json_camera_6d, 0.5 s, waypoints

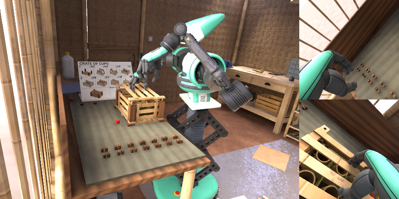R -65 -66 1209, -9 95 31, -89 7 -45, 61, tips 17 9 125, 21 86 126, 3 86 125, -10 40 66, -21 39 60. L -2 -84 798, -7 94 32, 99 3 15, 25, tips 15 -27 125, 23 -67 125, 7 -66 126, -10 -40 66, -21 -39 59. Base. Camera 512, 8 -94 -32
{"right": {"position": [-0.065, -0.066, 1.209], "rotation": [0.442, 0.317, -0.839, -0.893, 0.066, -0.446], "gripper": 0.061, "thumb": [0.017, 0.009, 0.125], "index": [0.021, 0.086, 0.126], "middle": [0.003, 0.086, 0.125], "ring": [-0.010, 0.040, 0.066], "little": [-0.021, 0.039, 0.060]}, "left": {"position": [-0.002, -0.084, 0.798], "rotation": [-0.131, -0.326, 0.936, 0.989, 0.026, 0.148], "gripper": 0.025, "thumb": [0.015, -0.027, 0.125], "index": [0.023, -0.067, 0.125], "middle": [0.007, -0.066, 0.126], "ring": [-0.010, -0.040, 0.066], "little": [-0.021, -0.039, 0.059]}, "base": [0.000, 0.000, 0.000]}

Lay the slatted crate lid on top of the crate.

{"right": {"position": [-0.064, -0.065, 1.210], "rotation": [0.466, 0.304, -0.831, -0.881, 0.078, -0.466], "gripper": 0.047, "thumb": [0.018, 0.023, 0.124], "index": [0.021, 0.077, 0.126], "middle": [0.003, 0.082, 0.125], "ring": [-0.010, 0.040, 0.066], "little": [-0.021, 0.040, 0.060]}, "left": {"position": [-0.002, -0.084, 0.798], "rotation": [-0.131, -0.326, 0.936, 0.989, 0.025, 0.148], "gripper": 0.024, "thumb": [0.015, -0.027, 0.125], "index": [0.023, -0.067, 0.125], "middle": [0.007, -0.066, 0.126], "ring": [-0.010, -0.040, 0.066], "little": [-0.021, -0.039, 0.059]}, "base": [0.000, 0.000, 0.000]}
